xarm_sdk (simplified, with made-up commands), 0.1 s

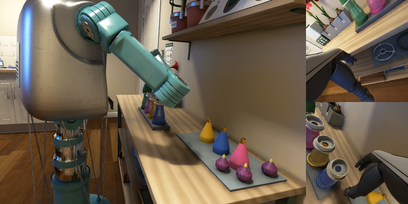R 437 -165 179, 0 0 -100, 100 0 0, 67, tips 16 6 125, 21 87 126, 4 87 125. L 311 302 17, 0 0 -100, -100 0 0, 96, tips 15 12 123, 21 -106 124, 4 -106 125. Base. Camera -186 -795 368, 63 74 -24, 77 -64 5
right.set_servo_cartesian([436.6, -164.7, 179.3, 179.7, -0.3, 89.7])
right.set_gripper_position(590)
right.move_thumb(15.6, 5.7, 124.8)
right.move_index(21.5, 87.2, 125.6)
right.move_middle(3.6, 87.4, 125.3)
left.set_servo_cartesian([311.3, 302.2, 17.3, -180.0, 0.0, -90.0])
left.set_gripper_position(850)
left.move_thumb(15.2, 11.9, 123.1)
left.move_index(21.2, -105.6, 124.3)
left.move_middle(4.1, -106.2, 125.3)
base.move(0.0, 0.0, 0.0)

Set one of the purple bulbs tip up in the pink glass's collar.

right.set_servo_cartesian([426.2, -217.6, 179.4, 179.7, -0.2, 85.3])
right.set_gripper_position(519)
right.move_thumb(15.6, 9.7, 124.8)
right.move_index(21.5, 83.2, 125.6)
right.move_middle(3.6, 82.5, 125.3)
left.set_servo_cartesian([311.2, 302.2, 17.3, -180.0, 0.0, -90.0])
